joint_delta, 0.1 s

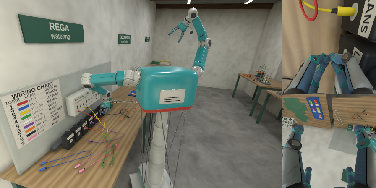R joints 132 64 -42 90 114 -115 -26, 286 -184 817, 57 28 -77, -26 95 15, 126, tips 0 -73 123, 72 0 123, 0 72 123, -72 0 123. L joints 39 80 -78 107 62 -55 -26, 343 462 74, 6 10 -99, -30 95 8, 5, tips 0 9 122, 3 0 120, 0 -10 122, -16 0 124. Torso joints 607. Base. Camera -937 465 777, 89 -26 -36, -26 -96 5

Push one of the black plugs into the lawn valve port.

R499499499499499500499500 L502494501495495499500495t500478484i475500477m500529477r533500475 B500500500
